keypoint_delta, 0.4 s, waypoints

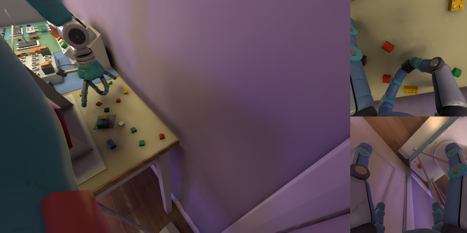R 185 516 -212, -1 100 -1, -68 0 73, 126, tips 0 -73 123, 72 0 123, 0 72 123, -72 0 123. L -291 350 490, 1 100 5, -94 0 35, 12, tips 0 12 123, 89 0 114, 0 -13 123, -90 0 114. Base. Head 47 45. Camera 1187, 0 71 71, 100 0 0

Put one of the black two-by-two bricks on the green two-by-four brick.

R500500500i500500500r500500500 L518485415525500500490500491t500496498i494500504m500506497r502500502 B500500500 E500500
